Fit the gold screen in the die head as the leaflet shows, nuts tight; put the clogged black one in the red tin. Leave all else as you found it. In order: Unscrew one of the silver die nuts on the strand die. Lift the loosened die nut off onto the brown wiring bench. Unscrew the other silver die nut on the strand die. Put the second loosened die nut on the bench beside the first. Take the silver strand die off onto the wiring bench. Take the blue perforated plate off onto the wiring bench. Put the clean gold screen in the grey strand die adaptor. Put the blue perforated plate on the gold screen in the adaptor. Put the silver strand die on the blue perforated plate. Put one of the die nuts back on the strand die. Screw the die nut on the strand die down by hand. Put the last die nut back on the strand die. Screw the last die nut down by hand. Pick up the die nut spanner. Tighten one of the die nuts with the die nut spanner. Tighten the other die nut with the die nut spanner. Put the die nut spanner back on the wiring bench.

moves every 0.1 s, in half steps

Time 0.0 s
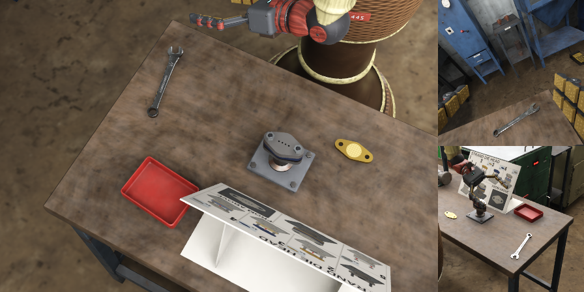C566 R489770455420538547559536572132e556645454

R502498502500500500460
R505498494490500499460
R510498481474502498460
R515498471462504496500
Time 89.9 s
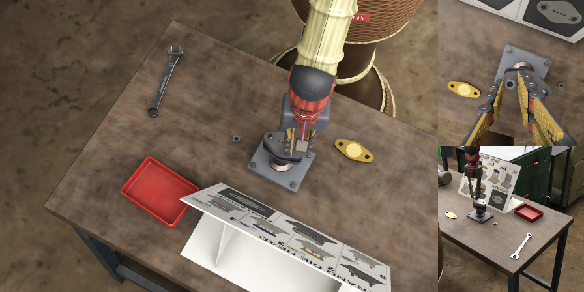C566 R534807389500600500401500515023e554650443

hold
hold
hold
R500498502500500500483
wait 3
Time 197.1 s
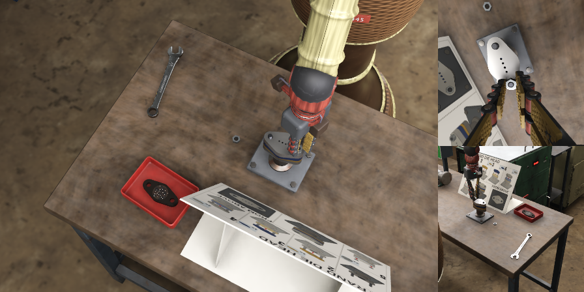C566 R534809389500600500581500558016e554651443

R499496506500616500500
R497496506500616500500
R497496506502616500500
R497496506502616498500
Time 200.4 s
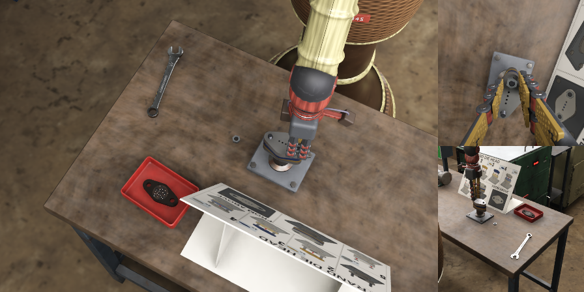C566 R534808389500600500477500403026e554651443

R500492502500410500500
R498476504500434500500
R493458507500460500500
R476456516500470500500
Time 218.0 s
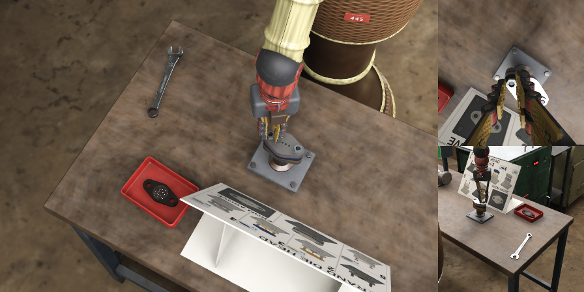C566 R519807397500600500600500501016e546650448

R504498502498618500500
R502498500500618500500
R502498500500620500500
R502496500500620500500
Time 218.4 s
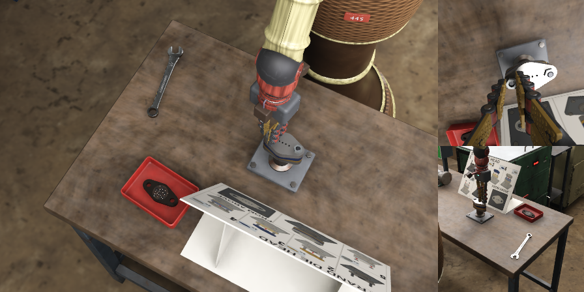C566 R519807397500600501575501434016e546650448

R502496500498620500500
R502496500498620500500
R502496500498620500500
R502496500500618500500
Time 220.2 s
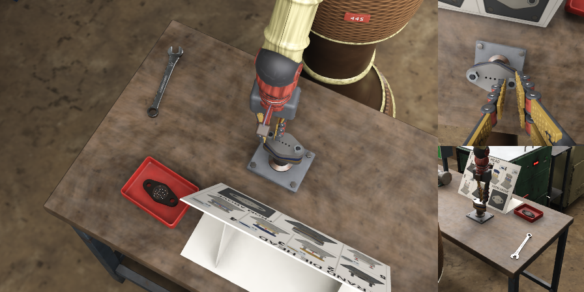C566 R520807397501600500405500530016e546650448

R500496502500488502507
R500496502500450500500
R500496502500410500500
R500498502500386500500
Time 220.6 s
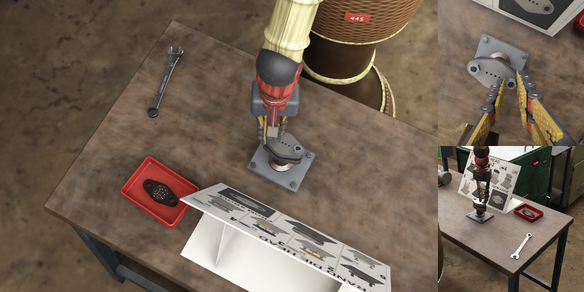C566 R519807397500600500400500498024e546650448

R502498502500380500500
R502498502500380500500
R502496502498380500500
R502496504500380500500
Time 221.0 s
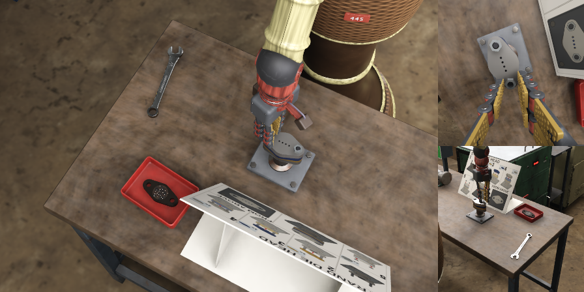C566 R519808397500600500434500425023e546650448

R502496502500380500500
R502498502500380500500
R502498502500382498500
R500496502500382500500
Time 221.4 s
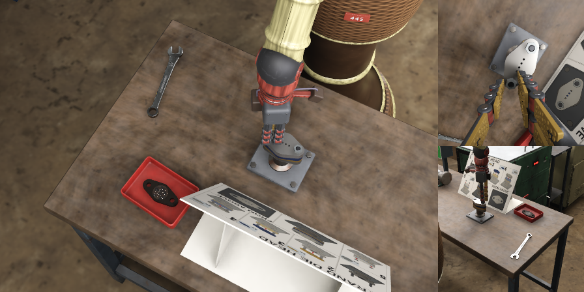C566 R520808397500600500512500401023e546650448

R500496500500380500500
R502496502500380500500
R502498502500380500500
R502496502500380500500
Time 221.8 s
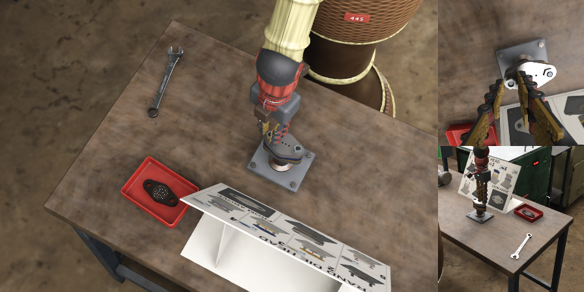C566 R519807397500600500582500443023e546650448

R502498502500380500500
R502496502500382500500
R502496502500382500500
R500496502500380500500
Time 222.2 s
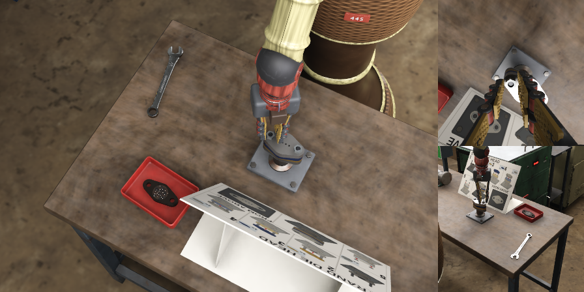C566 R519807397500600500598500522023e546650448

R500498502500380500500
R502498502500380500500
R502496502500380500500
R502496502500380500500
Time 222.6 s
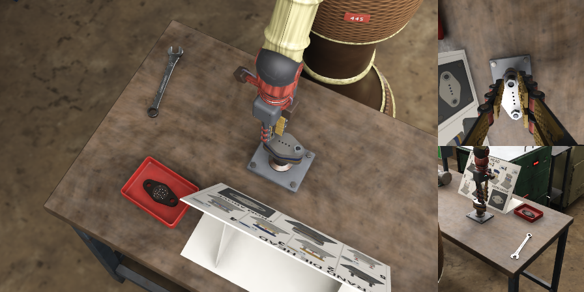C566 R519808397500600500549500587023e546650448

R502496502500380500500
R502498502500380500500
R502496500500380500500
R502496500500382498500
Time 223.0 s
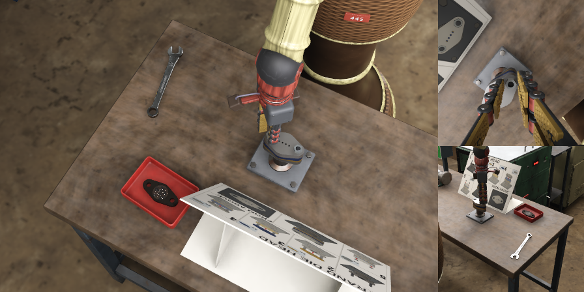C566 R519808397500600500477500597023e546650448

R502496502500388498500
R502498504498428500500
R502498502498470500500
hold
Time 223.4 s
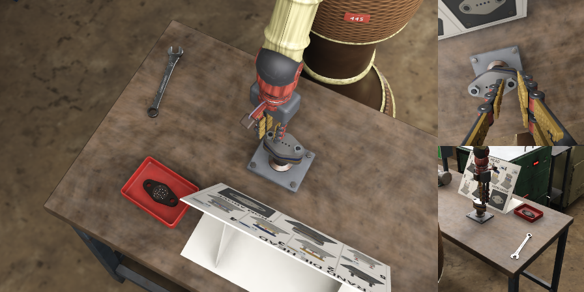C566 R520808397500600500424500565023e546650448

hold
R500496502
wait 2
R502496504
hold
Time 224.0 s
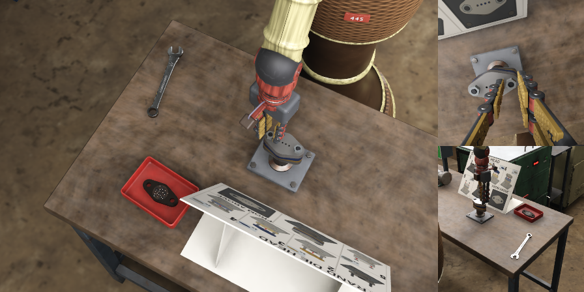C566 R519807397500600500424500565023e546650448

hold
hold
R500496502500502500486
R500496502500504500500
R502498502500504500500
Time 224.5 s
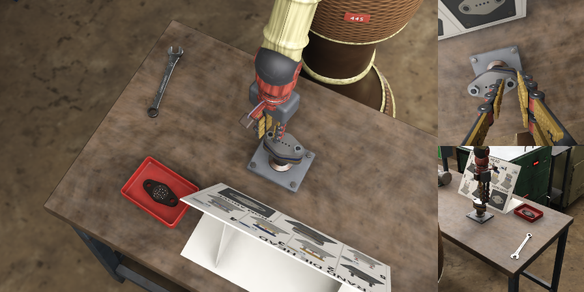C566 R519807397500600500425500566023e545650448

R502498502500512500500
R502498502500550500500
R500496504500590500500
R502498504500614502500
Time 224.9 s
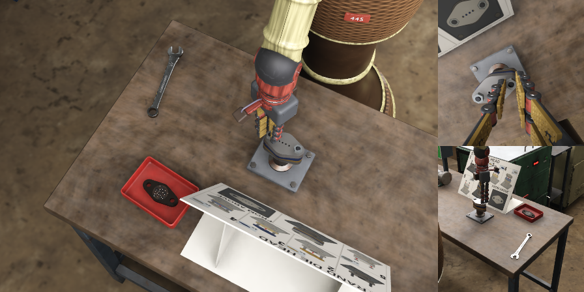C566 R519807397501600500450501586016e545650448

R502496504502620500493
R502496504502620500500
R502498504500620500500
R502496504500618500500
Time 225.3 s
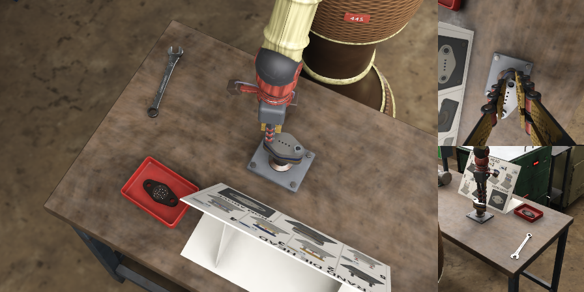C566 R519807397500600500530500595016e546650448

R502498502500618500500
R502498502502620500500
R502498502500620500500
R502498502500620500500
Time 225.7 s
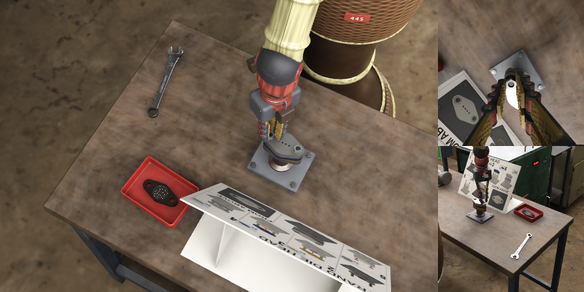C566 R519807397500600500586500551016e546650448

R502498502500620500500
R500498502500620500500
R500498502500618500500
R500498502500618500500
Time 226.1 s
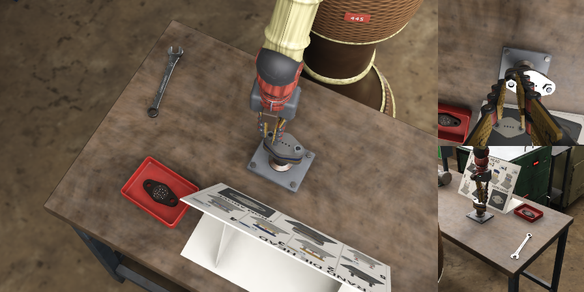C566 R519808398500600500595500470016e546650448

R500498502500620500500
R500498502500620500500
R500498502500620500500
R500498502500618502500
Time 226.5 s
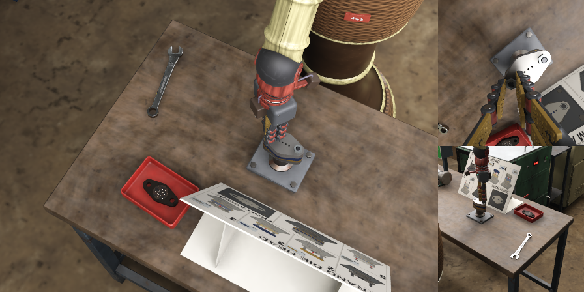C566 R520808397500600500532500405016e546650448

R500498502500618502500
R500498502500620500500
R498496502500620500500
R498498504500620500500
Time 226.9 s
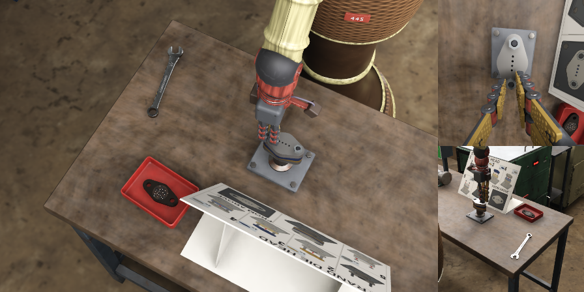C566 R520808397501600500451500413016e545650448

R500498504500618502500
R500498504500620502500
R500498504502620502500
R500496504500620500500
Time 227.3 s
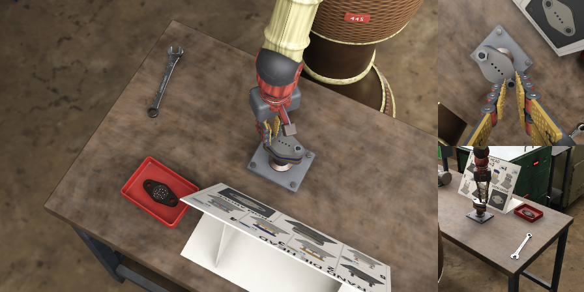C566 R520808397500600500405500468016e546650448

R500496504500610500500
R500496504500572500500
R500496504502530500500
hold
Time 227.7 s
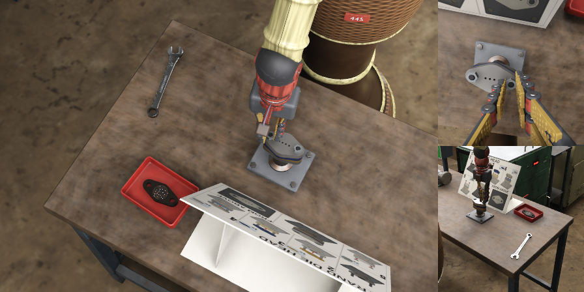C566 R519808397500600500404500530016e545650448

hold
R500496504500496500510
R500496504500488500508
R500496504500450500500
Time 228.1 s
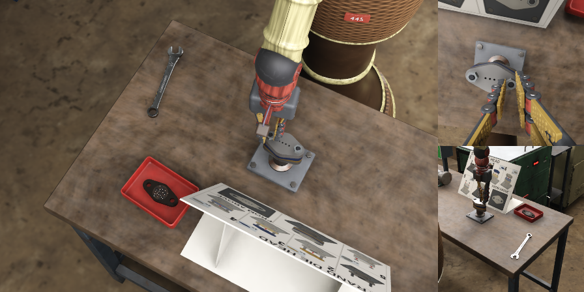C566 R519808397501600500404501528016e545650448

R500496504500408500500
R500496504500384502500
R502498502500380502500
R502498500500380500500
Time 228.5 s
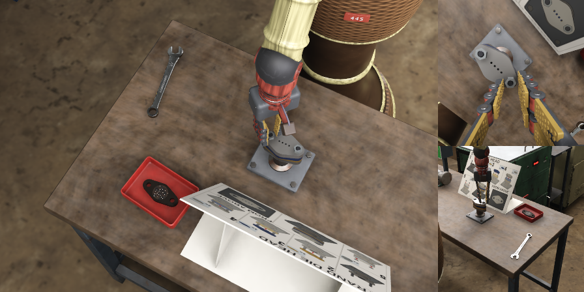C566 R519808398500600500409500458024e546650448

R502496500500380500500
R502496500500380500500
R502496502500380500500
R502496502500380500500
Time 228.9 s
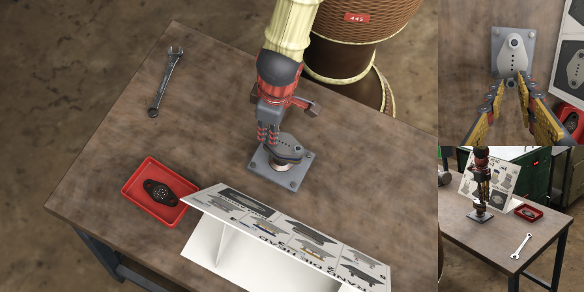C566 R519808397500600500471500404024e546650448

R500496502500380500500
R502498502500380500500
R502498502500380500500
R502496502500382500500
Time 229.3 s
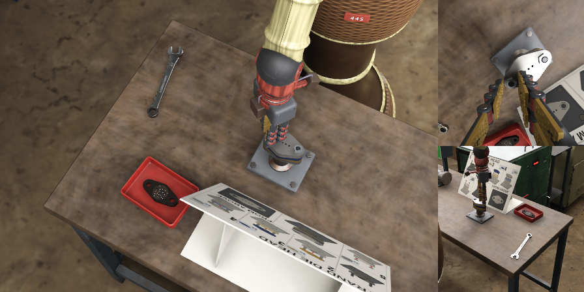C566 R519808397500600500542500409024e546650448

R500496502500382500500
R500496502500380500500
R502498502500380500500
R502498502500380500500
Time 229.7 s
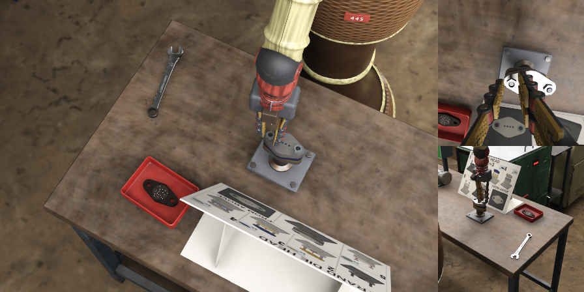C566 R519808397500600500598500481024e546650448

R502496502500380500500
R502496502500380500500
R502496500500380500500
R502498502500380500500
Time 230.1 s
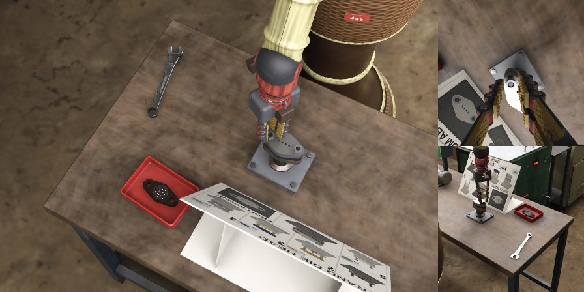C566 R519808398500600500580500560024e546650448

R500496502500382500500
R502496502500382500500
R502496502500380500500
R502498502500380500500
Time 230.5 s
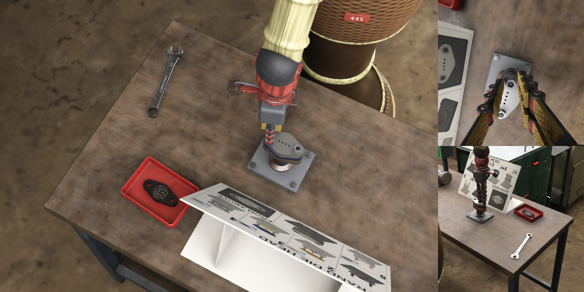C566 R519808397500600500519500598024e546650448

R502498502500380500500
R502496502498380500500
R502496502498388500500
R500496502500428500500
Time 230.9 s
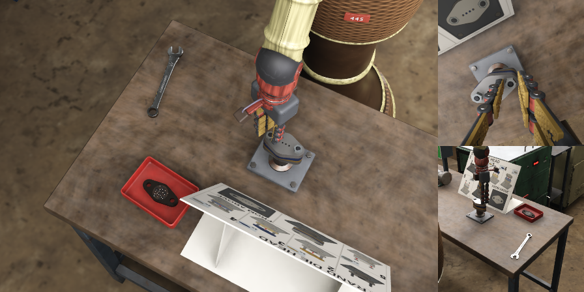C566 R519808398500600500433500574024e546650448

R500496502500470500500
hold
R502498502
hold
hold
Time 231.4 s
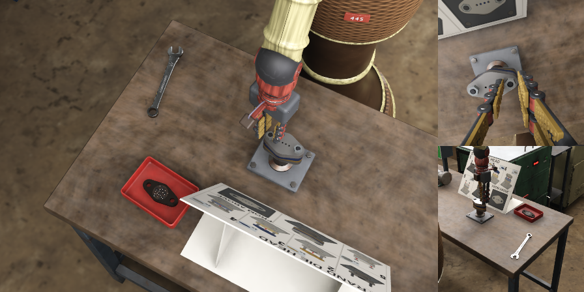C566 R519808397500600500424500565024e545650448

hold
hold
R504498500
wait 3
R500496502500502500486
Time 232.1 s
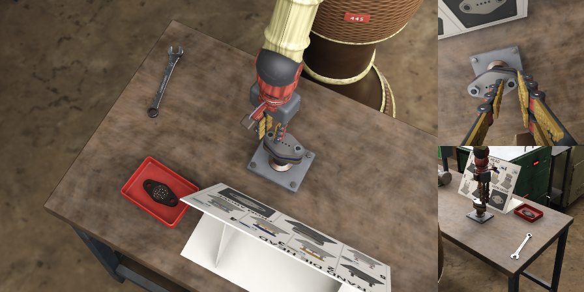C566 R520808397500600500424500565024e546650448

R500496502500504500500
R502496502500504500500
R502496502500512500500
R502496502500550500500
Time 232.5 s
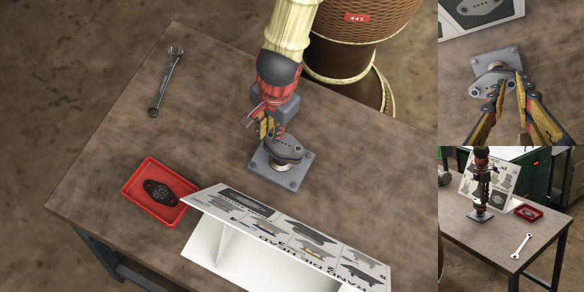C566 R520808397500600500427500568018e546650448

R500496502500590500500
R500496504500614500500
R500496504500618500500
R500496504502620500493
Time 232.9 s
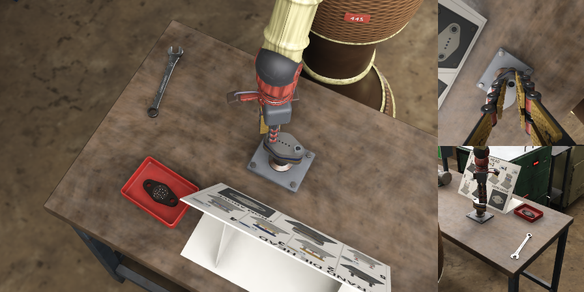C566 R520808397500600499499501600016e545650448

R502496504502620500500
R502496504502620500500
R502496504500618500500
R502496504500618500500
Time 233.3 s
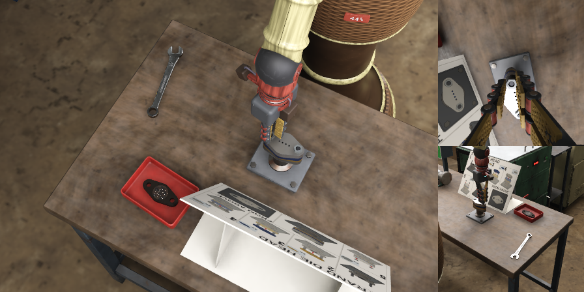C566 R519808397500600499573500568016e545650448

R502496504502620500500
R504496504502620500500
R504496504500620500500
R504496504500618500500
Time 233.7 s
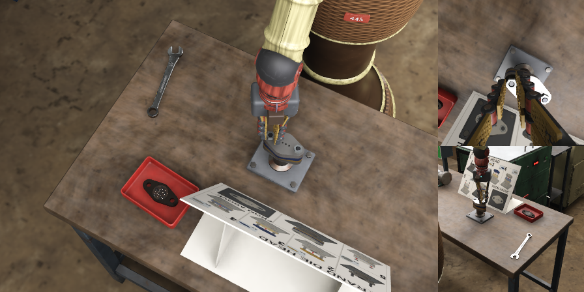C566 R519808397500600500600500491016e546650448

R504496502500620500500
R504496502500620500500
R504496502500620500500
R504496502500618498500
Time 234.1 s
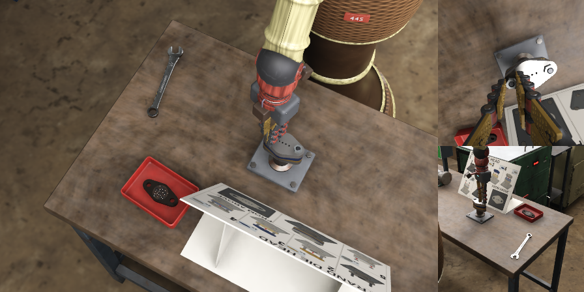C566 R519808397499600500568500426016e546650448

R504496500500618500500
R502496500500620500500
R502496500500620500500
R502496500498620500500
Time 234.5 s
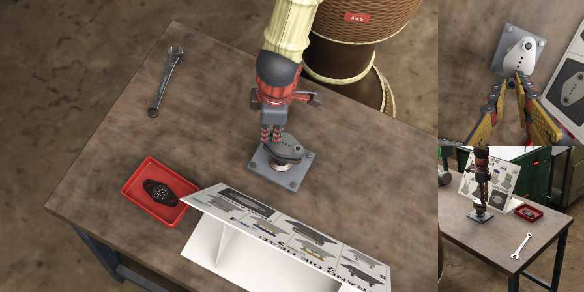C566 R519808398500600501481501402016e545651448

R502496500500618502500
R502496500500618502500
R502496500500618500500
R500496500498620500500
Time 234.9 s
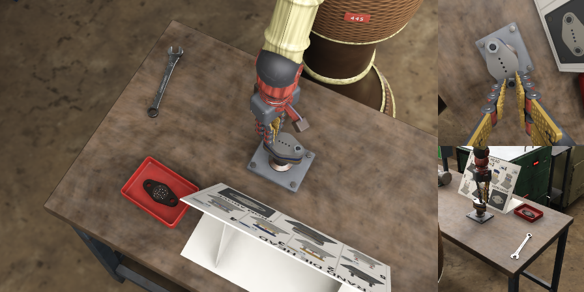C566 R520808397500600501415501448016e546651448

R500496500498620502500
R500496502500620502500
R500496502500612502500
R500496502500572500500
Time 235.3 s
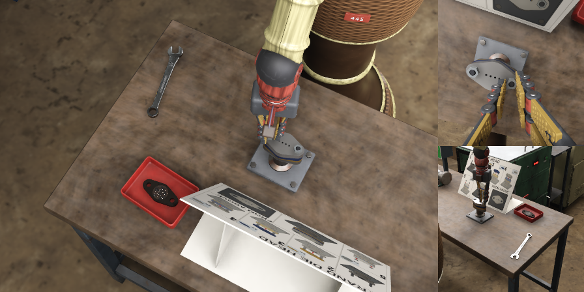C566 R520808397500600500403500525016e545651448

R500496502500530500500
hold
hold
R500496502500496502510
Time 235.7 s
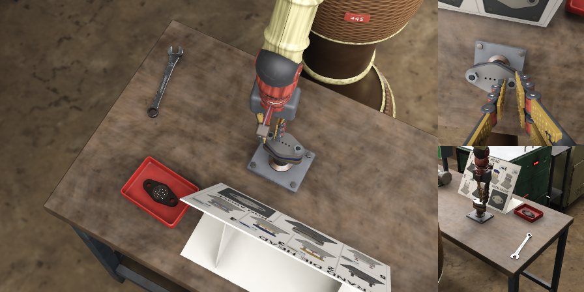C566 R520808397501600500405500530016e545651448

R500496502500488502507
R500496502500450500500
R500496502500408500500
R500498504500386500500
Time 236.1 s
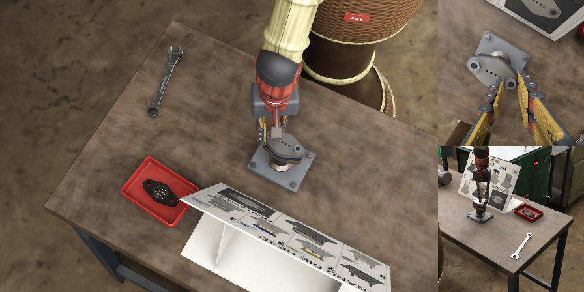C566 R519808397500600500401500488023e545651448

R502498504500380500500
R502498502500380500500
R502496502500380500500
R502496502500380500500
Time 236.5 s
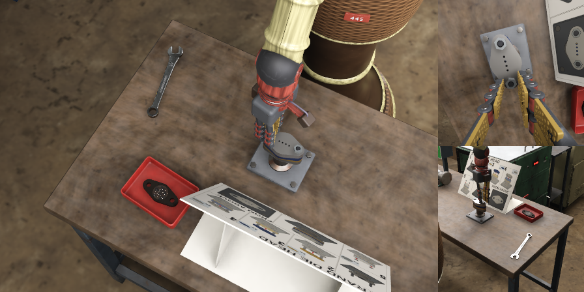C566 R519808397500600500443500418023e546651448

R502496502500380500500
R502498502500380498500
R502498502500382498500
R502496502500382500500
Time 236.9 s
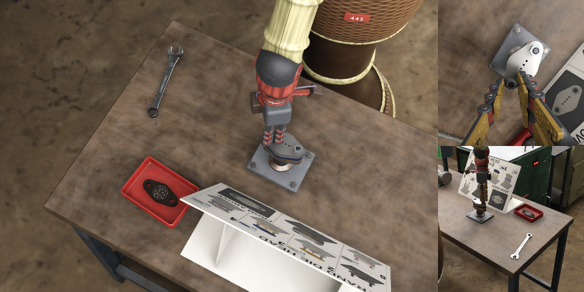C566 R519808397500600500512500401023e545651448

R502496502498380500500
R502496502500380500500
R500498502500380500500
R500498500500380500500
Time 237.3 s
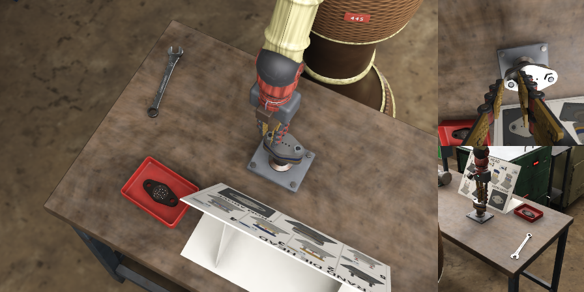C566 R519808397500600500588500452023e546651448

R502498500500380500500
R502496502500382500500
R502496502500382500500
R502496502500380500500
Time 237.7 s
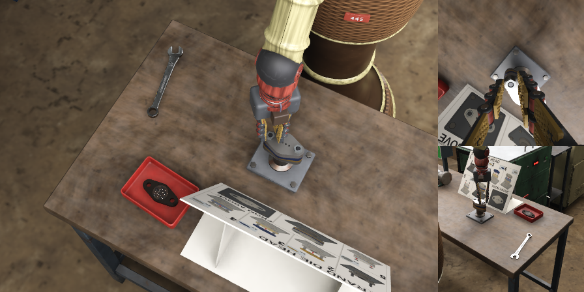C566 R519808397500600500595500532023e546651448

R502496502500380500500
R502496502500380500500
R500496502498380500500
R500498502498380500500
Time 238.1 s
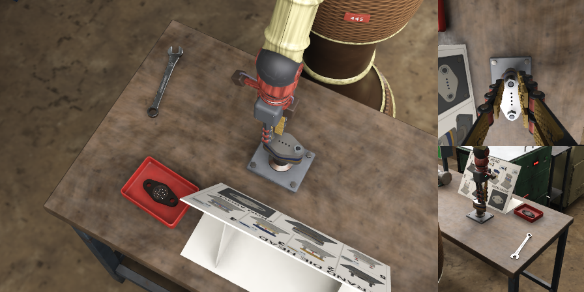C566 R519808397500600500539500592023e546651448

R502498502500380500500
R502496502500380500500
R502496500500382500500
R502496502500382500500
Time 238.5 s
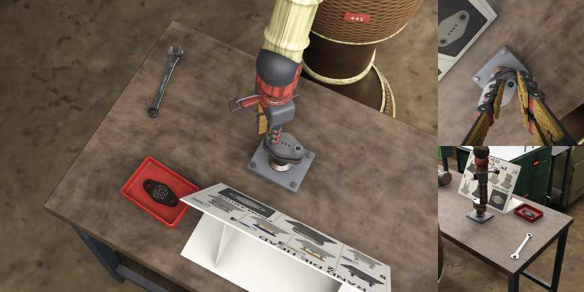C566 R519808397500600500458500591023e545651448

R502498502500388500500
R502496502500426500500
R502496502500470500500
hold
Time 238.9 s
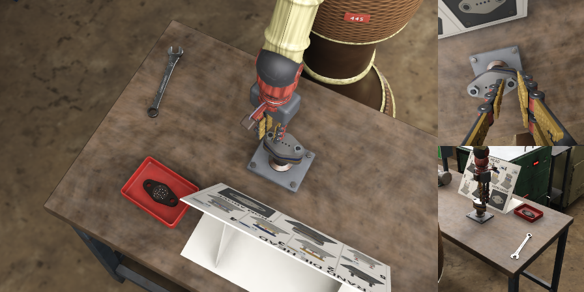C566 R520808397500600500424500565023e546651448

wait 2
R500498502500502500486
R500498502500504500500
R502498502500504500500
R502496502500512500500
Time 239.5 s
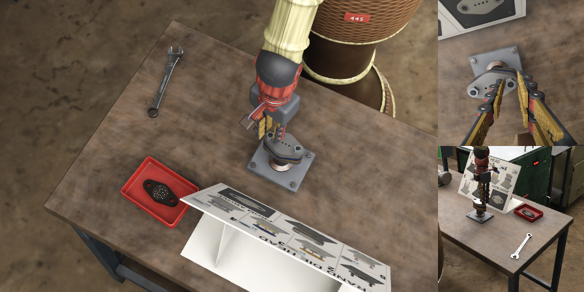C566 R519808397500600500425500566023e545651448

R502496502500550500500
R502496502500590500500
R502496502500614500500
R502496502500620502500
